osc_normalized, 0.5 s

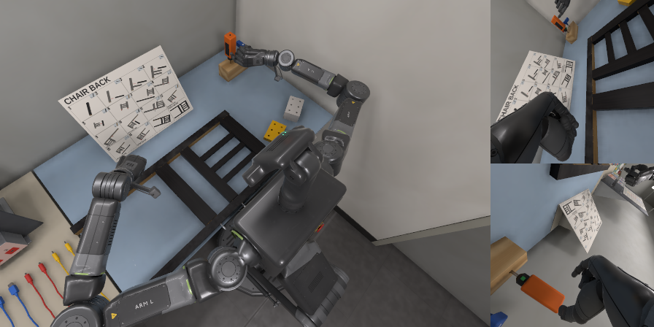R 645 -420 208, 98 -18 -11, 17 98 -9, 40, tips 15 9 124, 15 84 126, 6 43 74, -10 40 66, -21 39 59. L 481 233 152, 21 14 -97, -57 82 0, 0, tips 21 -44 80, 17 -48 125, 6 -44 75, -10 -41 66, -22 -39 60. Base. Camera 36 230 930, 26 -35 -90, -71 -70 7

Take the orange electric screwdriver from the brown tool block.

[0.050, -0.052, -0.074, 0.002, 0.002, -0.042, 0.18, 0.000, 0.000, 0.000, 0.000, 0.000, 0.000, 0.000, 0.000, 0.000, 0.000, 0.000, 0.000, 0.000, 0.000, 0.000, 0.002, -0.001, -0.002, 0.000, 0.000, 0.000, 1.00, 0.000, 0.000, 0.000, 0.000, 0.000, 0.000, 0.000, 0.000, 0.000, 0.000, 0.000, 0.000, 0.000, 0.000, 0.000, 0.000, 0.000, 0.000]
